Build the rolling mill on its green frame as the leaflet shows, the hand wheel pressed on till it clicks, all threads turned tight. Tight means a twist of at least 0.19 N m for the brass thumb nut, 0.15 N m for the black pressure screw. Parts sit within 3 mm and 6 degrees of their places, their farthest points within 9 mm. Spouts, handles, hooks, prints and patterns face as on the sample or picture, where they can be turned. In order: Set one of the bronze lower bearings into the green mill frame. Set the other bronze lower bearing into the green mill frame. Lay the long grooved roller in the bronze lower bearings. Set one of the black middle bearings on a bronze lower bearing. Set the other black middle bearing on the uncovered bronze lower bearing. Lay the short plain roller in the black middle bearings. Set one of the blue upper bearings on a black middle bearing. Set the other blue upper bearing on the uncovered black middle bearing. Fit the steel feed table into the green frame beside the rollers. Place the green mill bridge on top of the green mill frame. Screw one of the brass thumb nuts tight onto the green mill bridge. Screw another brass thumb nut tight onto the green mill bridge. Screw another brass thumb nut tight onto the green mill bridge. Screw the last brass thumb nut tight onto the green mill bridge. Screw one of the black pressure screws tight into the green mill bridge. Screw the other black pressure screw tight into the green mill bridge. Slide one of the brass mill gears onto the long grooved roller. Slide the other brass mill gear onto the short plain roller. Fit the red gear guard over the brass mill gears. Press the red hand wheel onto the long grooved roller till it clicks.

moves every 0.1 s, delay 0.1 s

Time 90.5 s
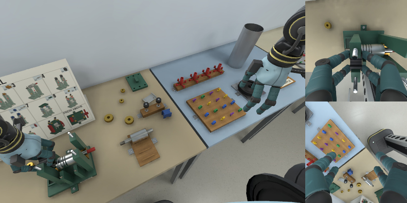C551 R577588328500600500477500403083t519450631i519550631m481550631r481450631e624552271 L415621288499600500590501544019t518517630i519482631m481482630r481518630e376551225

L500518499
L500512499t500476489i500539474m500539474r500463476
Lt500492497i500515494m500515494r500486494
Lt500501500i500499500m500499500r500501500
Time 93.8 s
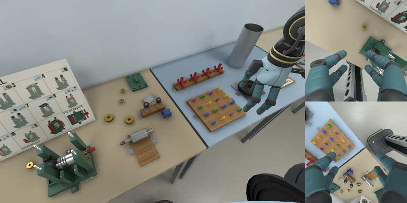C551 R577588328500600500477500403083t519450631i519550631m481549631r481450631e624552271 L388597271499600501548499588039t518528631i519472631m481472631r481528631e381553195

L428500452500454500500
L429501452500454501500
L430507452499454501500
L432514453499453501500e509504487
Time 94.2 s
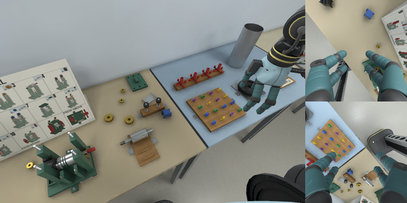C551 R577588328500600500477500403083t519450631i519550631m481550631r481450631e624552271 L366597257500600501501499600039t518528631i519472631m481472631r481528631e386557184

L437529457499453501500e506505492
L444545462499453501500e504505495
L449557465499454501500e501503499
L452562467499454501500e498503504
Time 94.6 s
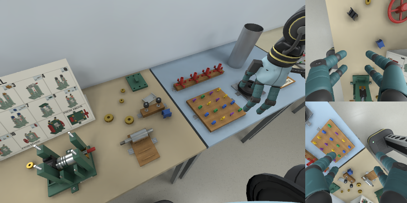C551 R577588328500600500477500403083t519450631i519550631m481550631r481450631e624552271 L346605243500600501452500588039t518528631i519472631m481472631r481528631e389558181

L453564467500454501500e494502509
L454563468500455501500e491502515
L459557471499460502500e490502518
L466547476499467502500
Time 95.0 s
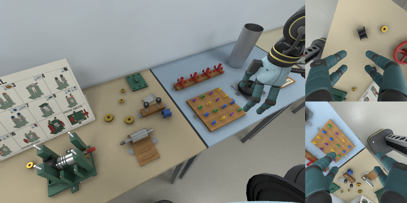C551 R577588328500600500477500403083t519450631i519550631m481550631r481450631e624552271 L331624234502600501416501554039t518528631i519472631m481472631r481528631e387559183

L477531483499478502500
hold
hold
hold
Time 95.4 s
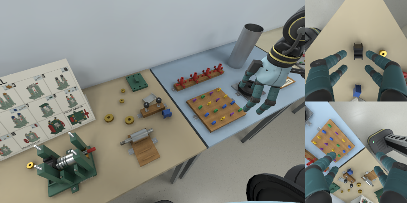C551 R578588328500600500477500403083t519450631i519550631m481550631r481450631e625552271 L323637228501600500404501528039t518528631i519472631m481472631r481528631e384559189

L500500498500499501500
hold
L500501500
L499511501
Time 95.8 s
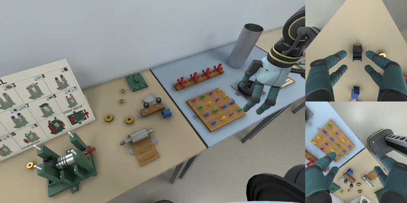C551 R577588328500600500477500403083t519450631i519550631m481550631r481450631e624552271 L322637227500600500404500527039t518528631i519472631m481472631r481528631e384559189

L498521503500501501500
L498527502
L499526501e492494516
L500518500e493494513
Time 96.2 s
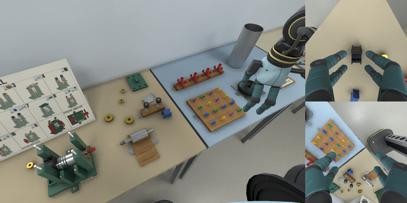C551 R577588328500600500477500403083t519450631i519550631m481550631r481450631e624552271 L321643228500600500404500527039t518528631i519472631m481472631r481528631e383559192

L500510499t500494500i500506500m500505500r500495500
Lt500488500i500512500m500511500r500489500
Lt500488500m500511500r500489500
Lt500495500i500510500m500511500r500489500
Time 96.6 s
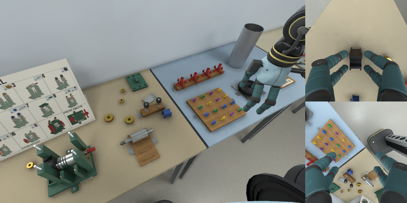C551 R577588328500600500477500403083t519450631i519550631m481550631r481450631e624552271 L321647228499600500404499527029t518522631i519477631m481476631r481524631e381557195

Li500501500m500501500r500501500
Lt500485494i500522491m500521492r500480492
L501500499t500471484i500540475m500539476r500462476
Lt500463476i500549460m500548461r500452461
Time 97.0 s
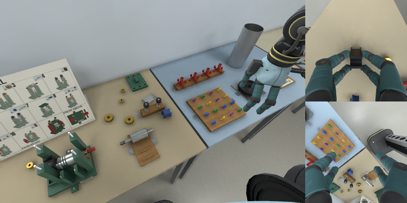C551 R577588328500600500477500403083t519450631i519550631m481550631r481450631e624552271 L321647228499600500404499527022t518519631i519480632m481481631r481519631e381557195

Lt500465477r500453462
Lt500466479i500549460r500454464
hold
hold
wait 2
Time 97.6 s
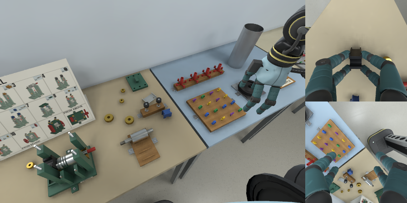C551 R577588328500600500477500403083t519450631i519550631m481550631r481450631e624552271 L321647228499600500404499527019t519516630i519481631m481482631r481517630e381557195

hold
hold
L502499500
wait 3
L501491500
L502482500
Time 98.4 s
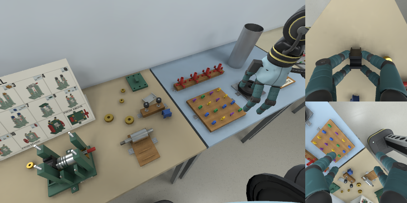C551 R577588328500600500477500403083t519450631i519550631m481550631r481450631e624552271 L321647228499600500404499527019t519516630i519481631m481482631r481517630e381557195

L506468503501504499500
L513456506501509499500
L523444513501519498500
L533436518501527497500
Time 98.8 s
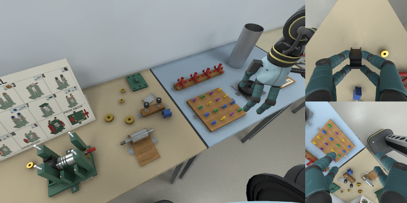C551 R578588328500600500477500403083t519450631i519550631m481550631r481450631e625552271 L324638230500600501405500533019t519516630i519481631m481482631r481517630e383557190

L540433523500533497500
L543432525500535496500
L544432526500536496500
L545433526501536495500
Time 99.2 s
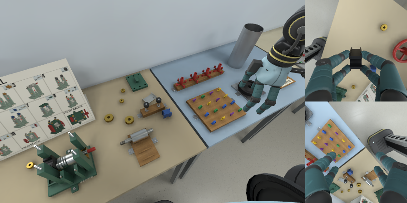C551 R577588328500600500477500403083t519450631i519550631m481550631r481450631e624552271 L335617237503600500422502562019t519516630i519481631m481482631r481517630e387555183

L545433526501537495500e498498503
L546435527501537495500
L551442530501538495500
L557454534502539494500
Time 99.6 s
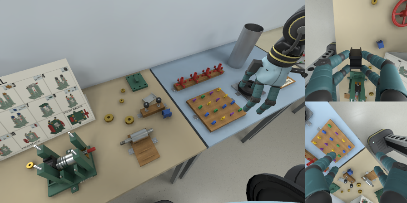C551 R577588328500600500477500403083t519450631i519550631m481550631r481450631e624552271 L349596246508600499452505588019t519516630i519481631m481482631r481517630e387554183

L564470538503539494500
L569484541503538494500t500467480i500549458m500548460
L572493542504537494500
L573497543504537493500
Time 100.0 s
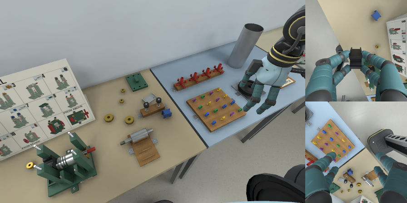C551 R577588328500600500477500403083t519450631i519550631m481550631r481450631e624552271 L368587258511599497492504600019t519516630i519481631m481482631r481517630e384552188

L573500543505537493500
L573501543505536493500
L574504543506536493500
L574506542506536493500
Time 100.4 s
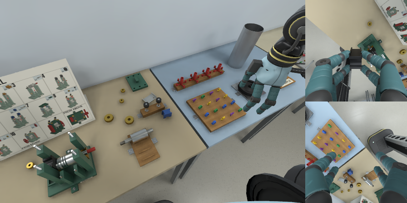C551 R577588328500600500477500403083t519450631i519550631m481550631r481450631e624552271 L391587272516599496531499595019t519516630i519481631m481482631r481517630e379550198

L574510542507536493500
L573513542507536493500
L572515542507536492500e500495565
L571517541507535492500e504496566
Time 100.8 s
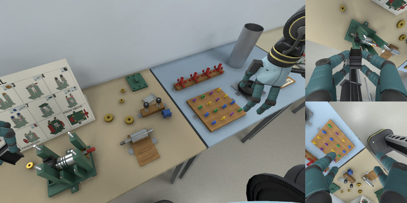C551 R577588328500600500477500403083t519450631i519550631m481550631r481450631e624552270 L413591286521598495565490576019t519516630i519481631m481482631r481517630e376548215

L563522536507531493500
L552527529506526495500
L535528518504517496500
L519525509
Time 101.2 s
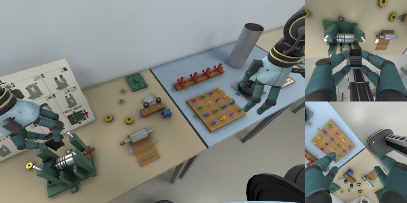C551 R577588328500600500477500403083t519450631i519550631m481550631r481450631e624552270 L431598298525597494585482550019t519516630i519481631m481482631r481517630e377548234

L508517503502504498500
hold
L501503499
hold
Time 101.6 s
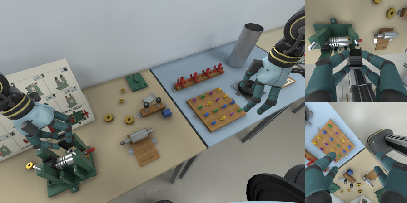C551 R578588328500600500477500403083t519450631i519550631m481550631r481450631e624552270 L435603300526596494587479544019t519516630i519481631m481482631r481517630e378550239

hold
Lt500468481
hold
hold
L499499498
hold
L499499498
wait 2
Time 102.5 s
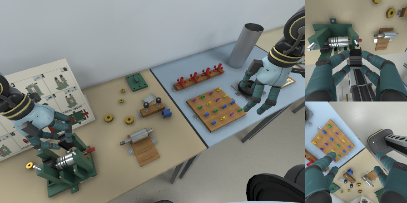C551 R577588328500600500477500403083t519450631i519550631m481550631r481450631e624552270 L435604299526596494587479544019t519517630i519481631m481482631r481517630e378550238

L500500499
L500501499500501501500
L500503498500501502500
L500505498500502503500
L500506499501502503500
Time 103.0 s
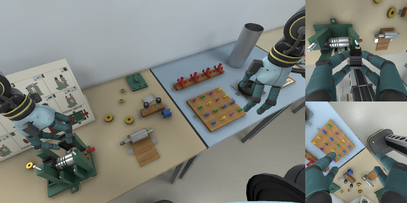C551 R577588328500600500477500403083t519450631i519550631m481550631r481450631e624552270 L435604299525597494588480544019t519517630i519481631m481482631r481517630e378550239

L501505500501501504500
L502504500501500505500
L503502500501499507500
L504501500502499508500
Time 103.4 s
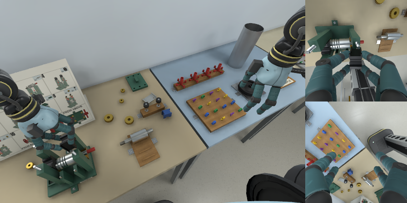C551 R577588328500600500477500403083t519450631i519550631m481550631r481450631e624552270 L435606300520598494589484543019t519517630i519481631m481482631r481517630e379550240

L505501499502499509500
L505501499502499509500
L504501498502500509500
L504502498502500509500
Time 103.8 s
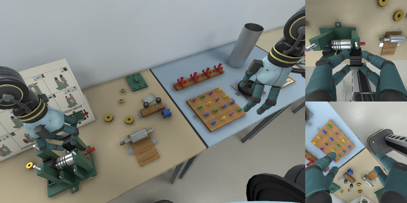C551 R577588328500600500477500403083t519450631i519550631m481550631r481450631e624552270 L436607300511599496590492543019t519517630i519481631m481482631r481517630e380550244

L503503498503500509500
L503504497503500509500
L503505498503500508500
L502503498502500506500
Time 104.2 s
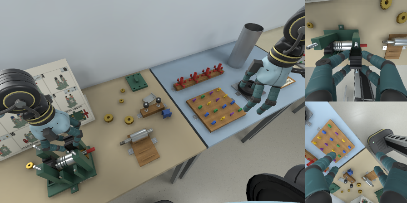C551 R577588328500600500477500403083t519450631i519550631m481550631r481450631e624552270 L437608299501600499590500543019t519517630i519481631m481482631r481517630e381549247

hold
L500500498
Lt500468482i500549457m500548459r500454465
hold
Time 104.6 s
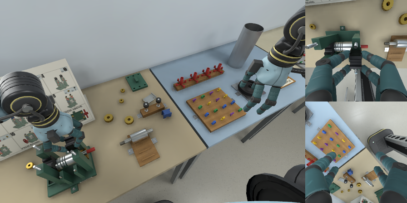C551 R577588328500600500477500403083t519450631i519550631m481550631r481450631e624552270 L437609299497600500590503543019t519517630i519481631m481482631r481517630e382549249

hold
L500505498
L499512498
L499521499e501505502
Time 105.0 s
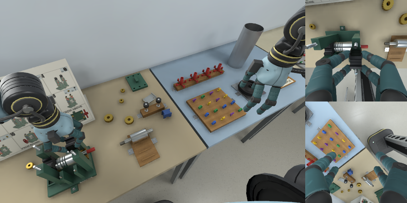C551 R577588328500600500477500403083t519450631i519550631m481549631r481450631e624552270 L437610299497600500590503543019t519517630i519481631m481482631r481517630e382549249

L499526499e502507503
L499530499e502510503
L500531498e502512503
L499529498e502509503
